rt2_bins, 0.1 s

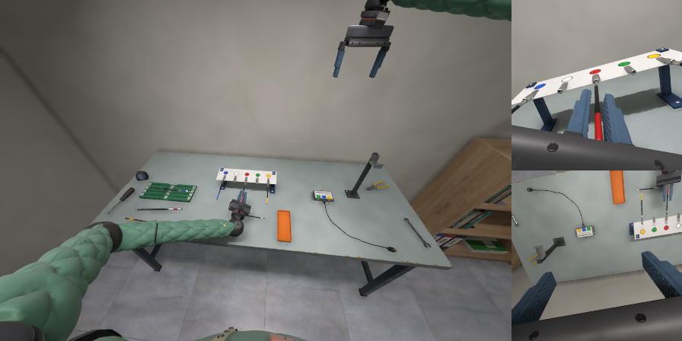R 800 -298 741, 0 0 -100, 0 100 0, 110. L 790 104 121, 99 -10 7, -6 -88 -47, 16. Camera 149 2 880, 74 3 -67, 4 -100 0

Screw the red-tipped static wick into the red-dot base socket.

0 128 128 128 128 128 128 0 128 128 128 83 130 128 218
